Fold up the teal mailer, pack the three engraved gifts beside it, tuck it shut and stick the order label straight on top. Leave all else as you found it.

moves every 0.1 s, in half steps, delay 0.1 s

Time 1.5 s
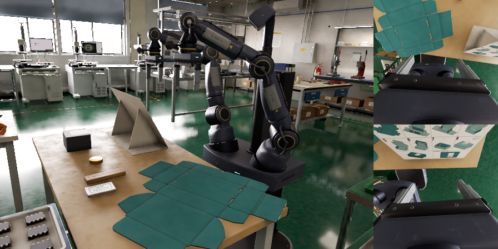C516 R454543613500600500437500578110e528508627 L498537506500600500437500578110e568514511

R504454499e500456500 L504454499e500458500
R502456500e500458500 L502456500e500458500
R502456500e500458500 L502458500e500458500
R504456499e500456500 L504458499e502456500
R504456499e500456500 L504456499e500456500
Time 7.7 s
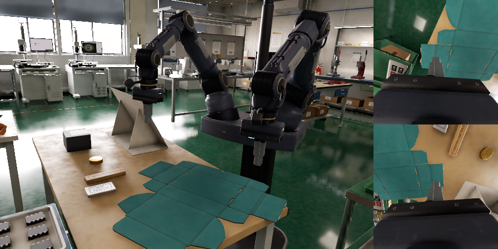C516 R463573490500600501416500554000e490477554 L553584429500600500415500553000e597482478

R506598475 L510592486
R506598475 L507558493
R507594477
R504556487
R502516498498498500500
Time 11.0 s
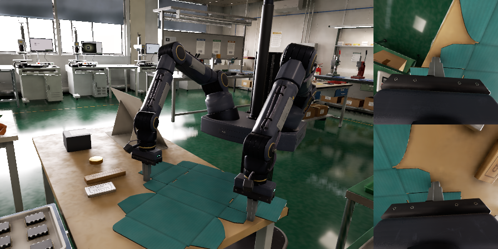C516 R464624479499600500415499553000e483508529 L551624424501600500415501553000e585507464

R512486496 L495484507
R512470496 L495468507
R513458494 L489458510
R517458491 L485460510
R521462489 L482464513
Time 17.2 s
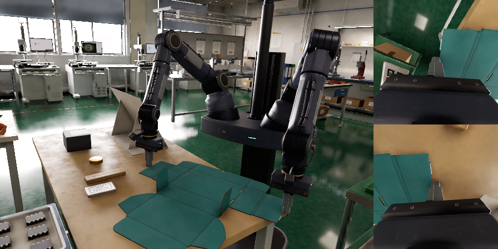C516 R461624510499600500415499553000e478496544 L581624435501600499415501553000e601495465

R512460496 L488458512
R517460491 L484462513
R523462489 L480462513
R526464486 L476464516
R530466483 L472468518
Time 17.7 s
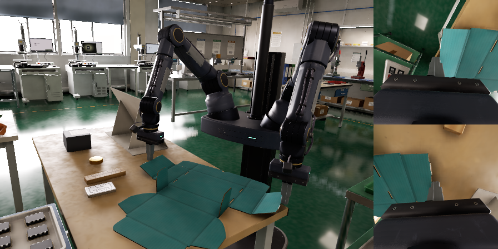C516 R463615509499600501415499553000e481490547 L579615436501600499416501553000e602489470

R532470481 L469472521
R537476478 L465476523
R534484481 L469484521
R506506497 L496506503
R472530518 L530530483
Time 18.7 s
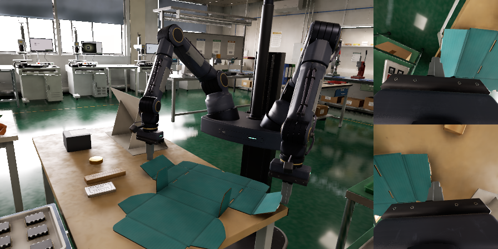C516 R462613509500600500415500553000e481487550 L580613436500600500415500553000e604486471

R572474522 L489476574
R585490530 L491490588
R582498534 L499498587
R577506543 L507506588
R570518548 L513518585
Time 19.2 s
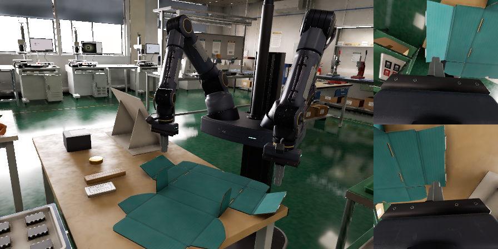C516 R479608515500600500415500553000e490480550 L578608453500600500415500553000e601479479

R552546539 L511546563
R529568520 L505568534
R513564506 L500564514
R504540501 L499540504
R503522504 L501524504
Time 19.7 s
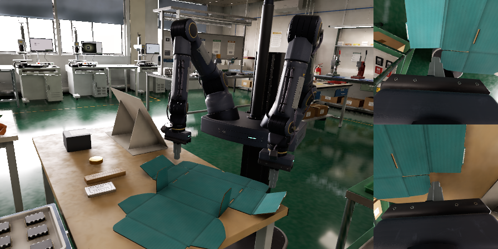C516 R491621522500600500415500553000e494485539 L579621467500600500415500553000e591485477

R502514502 L503514504
L502506502
hold
hold
hold
R504502497 L496498503
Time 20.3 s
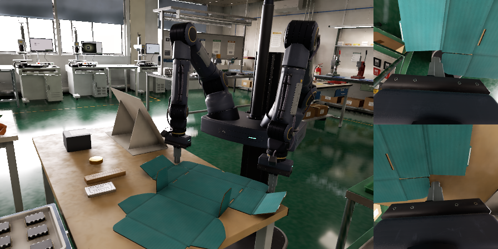C516 R491624523500600500415500553000e493488536 L580624467500600500415500553000e589488475

R509502495 L494498503
R511502494 L494498503
R511502494 L497500505
L497500505
R510498497 L499496504
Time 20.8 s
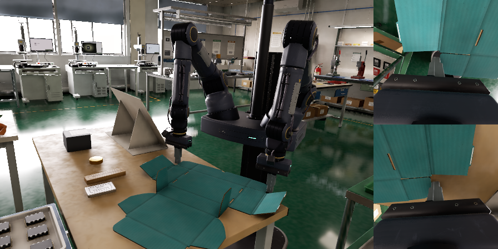C516 R492624522499600500415499553000e495488535 L578624468500600500415500553000e588488476

R509486495 L497482505
R511470494 L493468505
R513460494 L489462510
R515462492 L487462510
R519464489 L484464513
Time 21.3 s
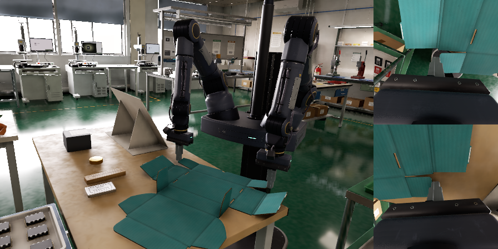C516 R493619521499600500415499553000e497484538 L578619468500600500415501553000e589484479

R522464487 L480466513
R524468484 L478470515
R522478487 L480478513
R506504497 L496504503
R487530508 L515528492
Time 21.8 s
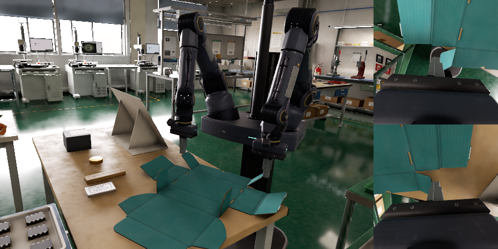C516 R497611519499600501415499553000e501478543 L574611471500600500415501553000e591477486

R476546516 L524546486
R480548513 L522550487
R485540510 L517540491
R491526507 L511526494
R501508504 L502508502
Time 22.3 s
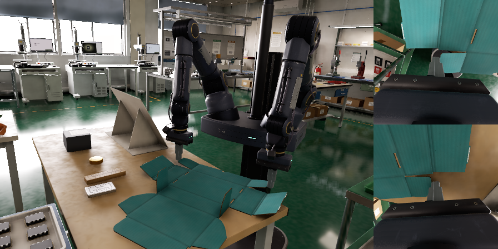C516 R492621521500600500415500553000e495485538 L578621467500600500416500553000e590485478

R508492497 L493492507
R511478494 L489478510
R515468494500500498500 L487468510
R523462489497500494500 L480462515503500506500
R532460481492500489500 L471460520508500511500
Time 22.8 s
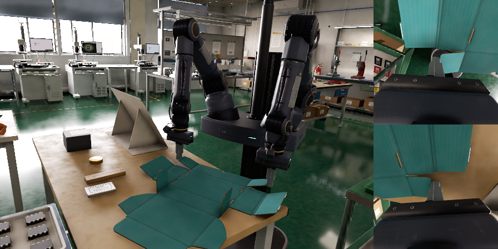C516 R494617521500600500415500553000e496482541 L577617469500600500415500553000e592481481

R548464471487500480500 L456464531513500520500
R561472463482500472500 L443472539518500528500
R567488460479500467500 L437486542521500531500
R565498460479500467500 L437498540519500534500
R561514463480500471500 L439514539519500532500
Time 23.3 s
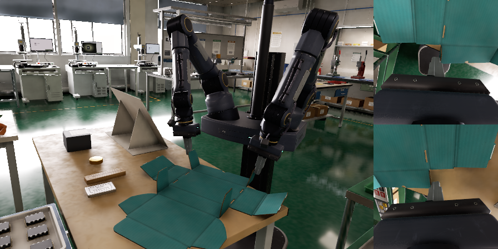C516 R506610513519598489417522552000e487482551 L565610476482598512417478552000e605480477

R554528466484500476500 L448526534516500526500
R545538473489500483500 L458538528
R532540481 L471542520503500506500
R519534491 L482536515
R512526496 L493524507
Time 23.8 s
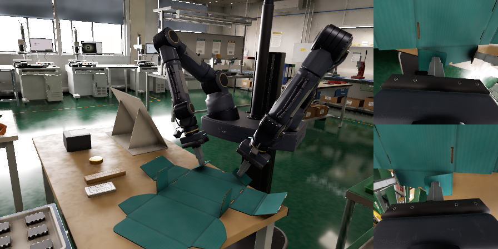C516 R519618505536591478423542548000e475496548 L552618484464591523423458548000e608495464

L499512504
R501500504502500502500 L502500502498500498500
R489476510508500513500 L511474494492500487500
R474450518516500526500 L526450486484500474500
R458444528519500532500 L545444475479500469500
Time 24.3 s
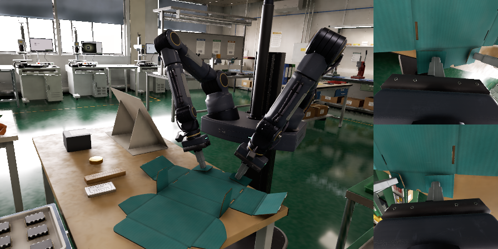C516 R519619505532592480422538549000e479494544 L552619484468592520422462549000e603493466

R445448538521500531500 L560448465479500469500
R437442542521502533500e580434525 L563442460479500469500
R445438536519498532540e569444530 L553440464481502470500
R467454523511484521540e544464522 L517454477486516484500
R495480507505470507540e513488508 L474476490492530501500
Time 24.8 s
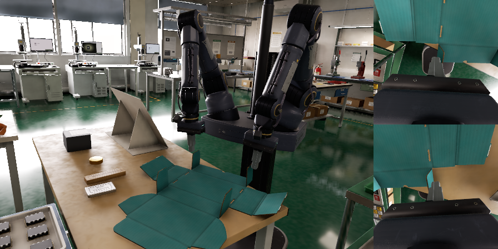C516 R505604514505600497415506552000e502474548 L565604476494600503416494554000e594473490

R508494497503464504540e498500502 L451490495495536509500
R512494496500464502540e496500503 L447492498498536510500
R512494496500462500540 L448494502498538510500
R512496498500462500540 L450498501496538511540
R512502496500462500540 L447502500496538511540
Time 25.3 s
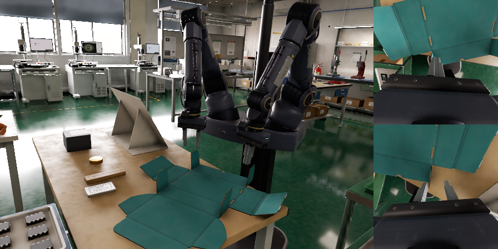C516 R506601514501600500403501524050e503473550 L554600474489599501437493577000e595473490

R510506497498462500531 L447504500498538512540
R506510499498464500500 L450508501498536512540
R504512501500464502500 L452510501496536511540
R504512501500462502500 L450512501496538511540
R502512500500462500500 L447512500498538512540
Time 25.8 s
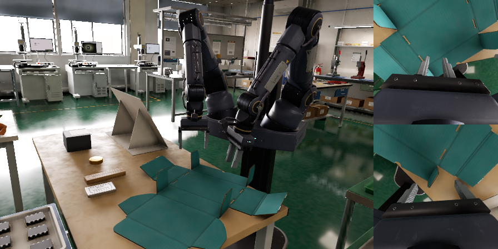C516 R508603513501600500401501489096e501475548 L540602474480598503468491594041e593479483

R502512500500464500500 L450512501498536512540
R502512500500464500500 L450512501498536512535
R502510502500464500500 L450512501496538513500
R504510501500464500500 L452512501496536511500
R504512501500462502500 L452516503498536510500
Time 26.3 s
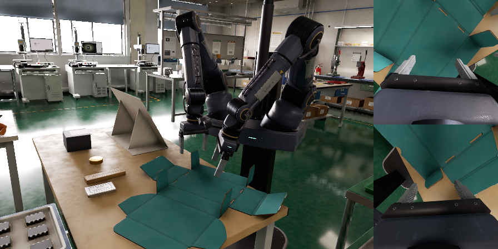C516 R508606512501600500410501456096e498478546 L526606473472596509504492600104e591488474

R502512500498462502500 L452522505498538512500
R502510500498462500500 L460528506498538512500
R502510500500464500500 L467534509496536511500
R502512502500464500500 L471540512496536511500
R504512501500466500500 L478542513498534510500
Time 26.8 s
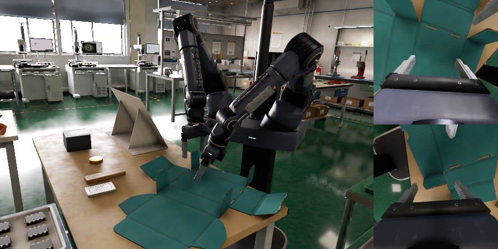C516 R508610512500600500431500427096e495480544 L514613474467593517539496592104e588502465

R504512501500474500500 L489536510499522508500
R502512500500486500500 L499526504
R502512500 L500518502
R502512502 L500516502
R502510502 L499514504
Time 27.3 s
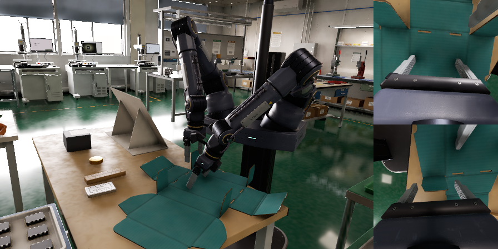C516 R509613512500600500447500415096e494483541 L511622476466591522554500584104e586512461

R504510499 L501516504
R502506500 L501518504
hold
hold
hold
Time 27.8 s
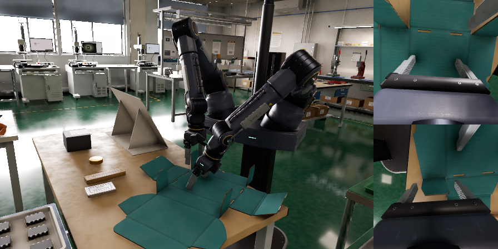C516 R509615512500600500447500415096e495485539 L511622476465591522554500584104e586513461

R492500489
R487500480500498500500
R487494480
R492486485
R492480485
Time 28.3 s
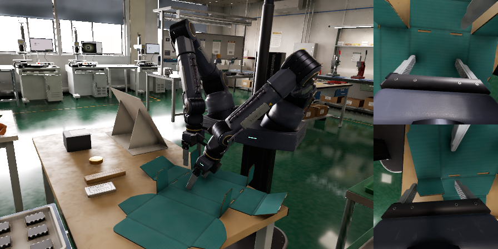C516 R507615509500600501448501415097e492486539 L511622476465591522553500584104e586513461

R489478481
R484476476
R484474474 L501518506
R481476468
R479478465
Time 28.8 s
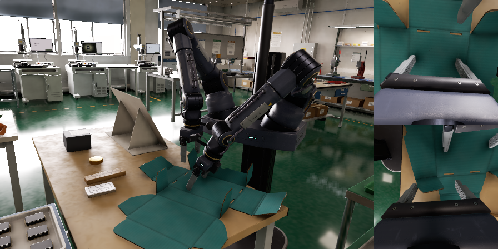C516 R505609505501600502448502415098e490485543 L511622476465591522553500585104e586513461

R476482461
R476486461
R476492463
R477498465
R477504467
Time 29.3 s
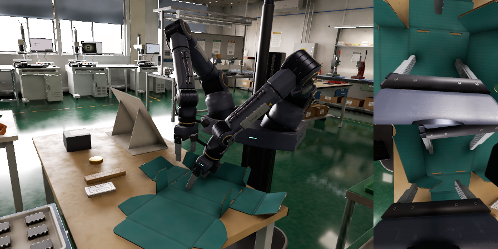C516 R500605496501600502448502415097e487486544 L511622476465591522553500585104e586513461

R479506469
R479510467
R479512467
R482514472
R485514478 L503510506500502498506
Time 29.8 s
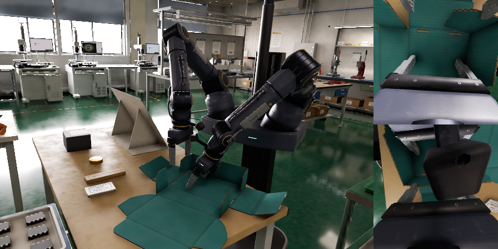C516 R495606487501600502448502415096e485491541 L511622476465591522553500585104e586513461

R490510487496500503500 L508474503
L516430500497500496500
L518398495
L520398501497500496500
L534430527
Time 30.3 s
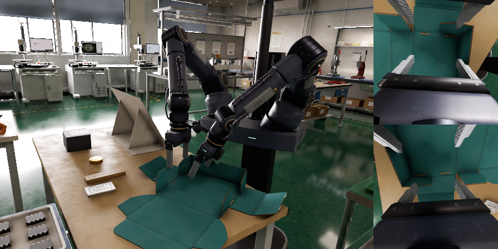C516 R493607485501600501447501415096e485493539 L514605475467592520553500585110e593499465

L545466556499500496500
L534522552497500496500
L513568530497500496500
L492594501499500496500
L479590481499500496500
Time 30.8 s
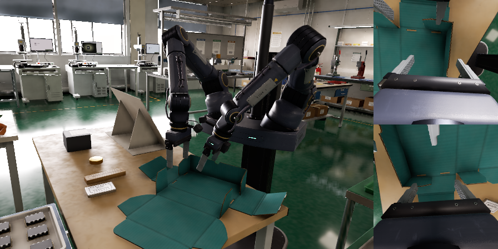C516 R493607485501600501447501415096e485493539 L520613484470594519553500585110e588498468

L484568484
L495538495498500500492
L500526500
R500500500 L498520502
R495476493 L498520502
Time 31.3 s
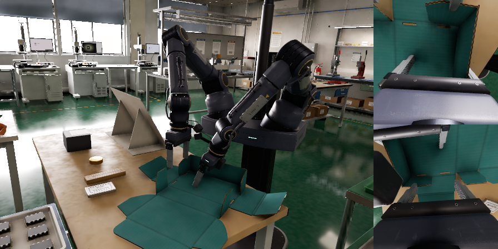C516 R493607485501600501447501415096e485492539 L517623481470594517553502585107e582506466

R487452478
R474462457
R461486439
R455498428 L501518504504500497505
R455504430
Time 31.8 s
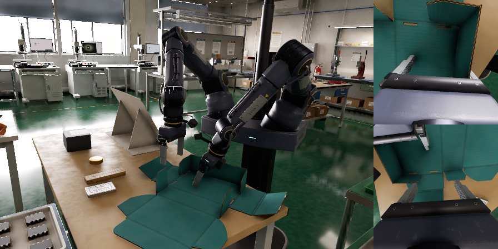C516 R486600474500600500448500415096e485494538 L517623481470594516552502585107e582506466

R466524444
R476548463
R489570483
R498574500
R501548506
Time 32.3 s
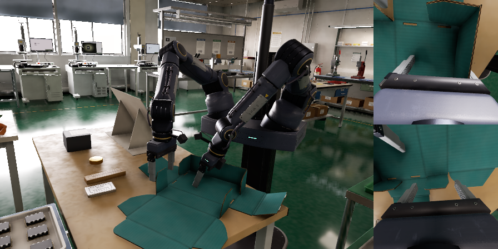C516 R480614464500600501448501415096e483510528 L517623481470594516552502585107e582505466

R501516504
hold
hold
R508498511500498500500
R515496520500496500500
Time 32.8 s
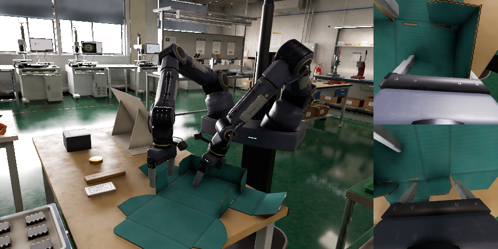C516 R480616465500600500448500415096e483511528 L517623481470594516552502585107e582505466

R513492518
R509486517
R511482519
R513480520
R516480526
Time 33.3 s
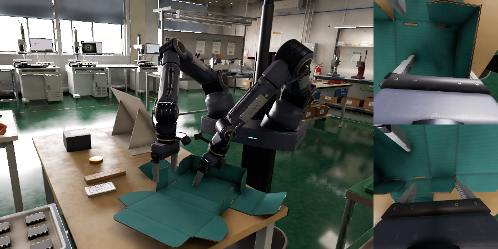C516 R483612468499600499449498414098e483505531 L517623481470594516552502585107e582505466

R517480532
R519482536
R522484537
R524488541
R525494543
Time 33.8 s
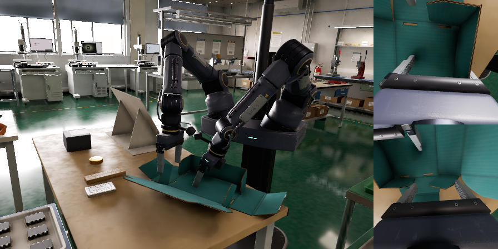C516 R486606474499600498449497414098e484498535 L517623481470594516552502585107e582505466

R524498541
R522502539506500497492
R519506536
R519510534506500497487
R517510532
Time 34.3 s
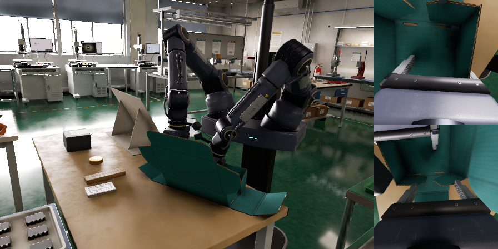C516 R491604482499600498449498414097e486492539 L517623481470594516552502585107e582505466

R517512530506500497476
R511508523
R508506515502500500485
R505508507
R503510504502500500497
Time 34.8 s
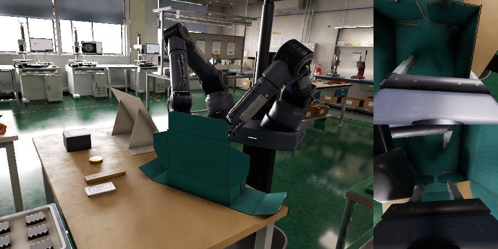C516 R494606487499600499449499414057e486490540 L517623481470594516552502585107e582505466

R500512502
R498512500
R498512498
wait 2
L503502506504502497510
L507480505
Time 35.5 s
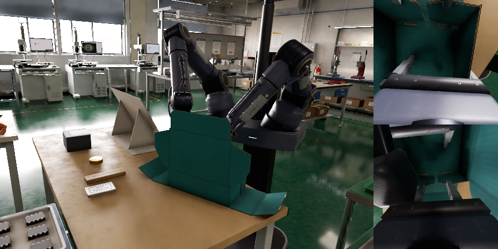C516 R494607487499600500449499414055e486491540 L517623481470594516552502585107e582506466

L508444503
L512414498
L512402498
L516410496502498500500
L532440483501484496500
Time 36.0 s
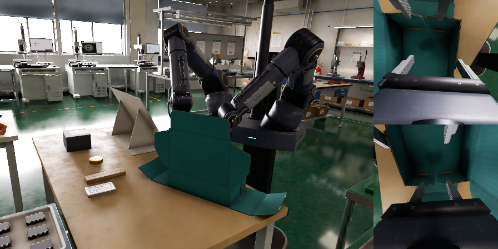C516 R494607487499600500449500414055e486491540 L519607481471594518553501585110e590495468

L550476470503470492500
L557492463503464492500
L559494461503464492500
L561494461502462490500
L561494461502462490500
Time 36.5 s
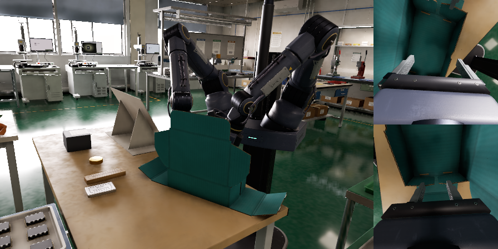C516 R494607487499600500449500414055e486491540 L533598472473596512526496596110e603484473

L557494463503462492500
L557494463503462492460
L559494463502464490460
L561494463502462490460
L557496463501464490500
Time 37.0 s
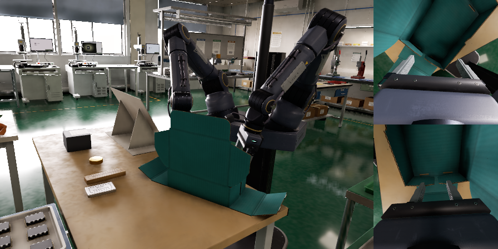C516 R494607487499600500449500414055e486491540 L548597463478597506494493600110e609480476

L557500461501464490460
L553508462503464492460
L553516460503462492460e509506493
L550522458502462490460e502510488
L548524457501462490461
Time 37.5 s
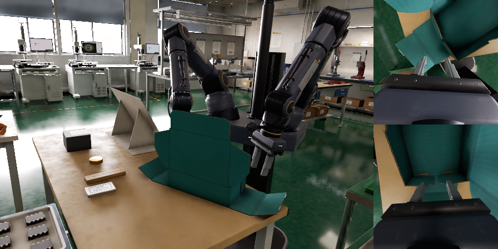C516 R494607487499600500449500414055e486491540 L563598452485599501460492591039e612479477

L546526459501464490500
L546526459501462492500
L547526461503464492500
L547526461502462490500
L540536468502462490500
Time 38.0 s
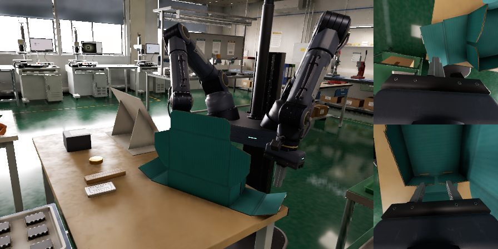C516 R494607487499600500449500414055e486491540 L575605441493600500431496572000e611483473

L529546478501466492500
L516558487499476494500
L504558497500488498500
L491528507503496504500
L481492511506500511500
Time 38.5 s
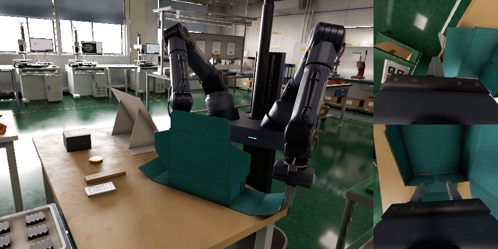C516 R494607487499600500449500414054e486490540 L582620435499600501414499551000e605492466

L476472516511500521500
L474468518516500528500
L469470521519500532500
L465474521521502533522
L470482519521502533500
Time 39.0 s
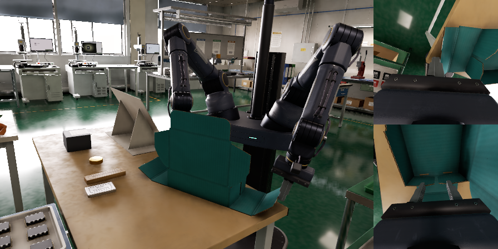C516 R494607487499600500449500414055e486491540 L576613439481597511416477550000e618492465

L480488513519500534540
L482486513519500534540
L480480513519500532540
L472474518511500521540
L461472524506500511540
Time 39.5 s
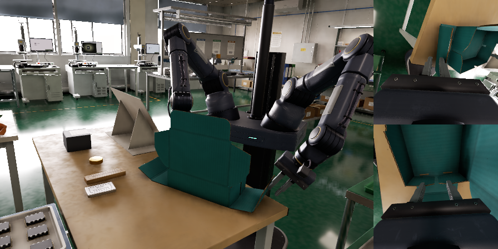C516 R494607487499600500449500414055e486491540 L570609442454584528428446543024e635500461

L446474534503500504527
L435476540
L431484542
L433496540
L439510537498500498500
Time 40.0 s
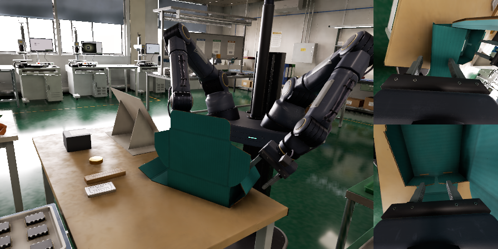C516 R494607487499600500449500414055e486491540 L554602452449581531431441541066e628497462

L444518534495500495500
L456520529491500483497
L469518523484500472500
L480518513477498469500
L493520505474498472488
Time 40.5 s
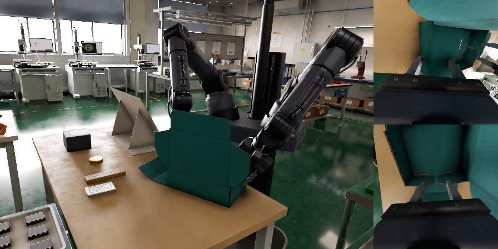C516 R494607487499600500449500414054e486491540 L543606459459588525425452545066e612494464

L500522498470496476500
L500524498467494481488
L501528496465494485500
L499530496464496489490
L505528491463498493490
